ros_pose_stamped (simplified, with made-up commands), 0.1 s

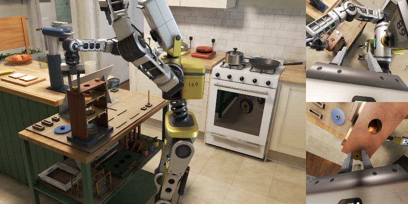R 519 58 329, 0 0 -100, -97 -25 0, 27. L 284 120 656, -7 -57 -82, -99 13 0, 60. Base. Camera 130 1378 804, 0 -92 -38, -100 0 1
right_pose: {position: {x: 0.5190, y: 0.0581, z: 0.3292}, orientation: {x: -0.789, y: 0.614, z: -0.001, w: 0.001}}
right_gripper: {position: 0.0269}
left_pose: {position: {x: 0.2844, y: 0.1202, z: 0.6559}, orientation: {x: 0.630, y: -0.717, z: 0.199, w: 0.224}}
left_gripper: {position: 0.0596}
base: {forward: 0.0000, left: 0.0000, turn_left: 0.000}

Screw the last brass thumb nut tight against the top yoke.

right_pose: {position: {x: 0.5189, y: 0.0581, z: 0.3293}, orientation: {x: -0.617, y: 0.787, z: -0.001, w: 0.001}}
right_gripper: {position: 0.0182}
left_pose: {position: {x: 0.2845, y: 0.1201, z: 0.6559}, orientation: {x: 0.630, y: -0.717, z: 0.198, w: 0.224}}
